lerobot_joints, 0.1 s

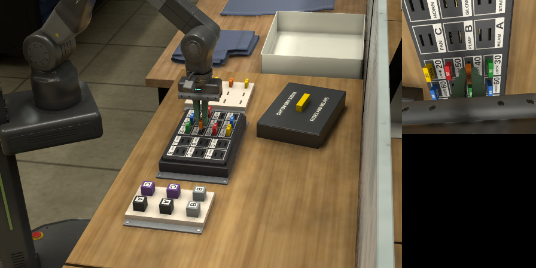R joints 40 42 86 0 52 -99, 405 -373 84, 0 0 -100, -85 52 0, 8. Torso joints 487. Base. Camera -73 -1904 963, 26 83 -50, 95 -32 -4
{"j1.pos": 39.8, "j2.pos": 42.0, "j3.pos": 86.2, "j4.pos": 0.0, "j5.pos": 51.8, "j6.pos": -98.5, "grip.pos": 7, "t1.pos": 487.1, "forward.pos": 0.0, "left.pos": 0.0, "turn_left.pos": 0.0}

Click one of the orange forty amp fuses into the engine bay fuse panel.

{"j1.pos": 39.9, "j2.pos": 42.3, "j3.pos": 86.4, "j4.pos": 0.0, "j5.pos": 51.3, "j6.pos": -98.6, "grip.pos": 0, "t1.pos": 487.0, "forward.pos": 0.0, "left.pos": 0.0, "turn_left.pos": 0.0}
